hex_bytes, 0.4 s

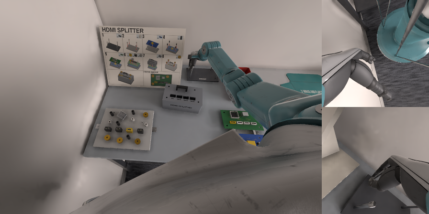R 185 549 649, -14 99 0, -2 0 100, 1, tips 16 36 124, 16 59 125, 7 45 62. L -203 834 -239, 31 70 -64, 28 -71 -65, 96, tips 15 12 123, 21 -106 124, 4 -106 125. Base. Head -26 57. Camera 1430, 0 84 54, 100 0 0

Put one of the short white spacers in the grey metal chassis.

7FA7FC83B800800800FFF800800800800800800800800800800800800800800800000800800800800800800800800800800800800800800
